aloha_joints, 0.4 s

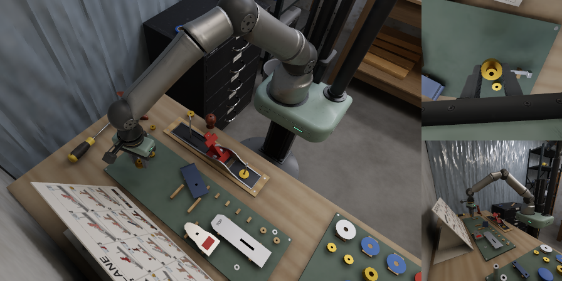R joints 20 45 2 77 -2 58 -32, 629 -194 893, 1 0 -100, 26 -96 0, 29. Torso joints 482. Base. Camera 846 237 1639, -46 -34 -82, -62 78 3
[0.346, 0.781, 0.043, 1.351, -0.036, 1.004, -0.563, 0.27, 0.482, 0.000, 0.000, 0.000]

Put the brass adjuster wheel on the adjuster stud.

[0.469, 0.532, 0.174, 1.674, -0.111, 0.946, -1.048, 0.25, 0.482, 0.000, 0.000, 0.000]
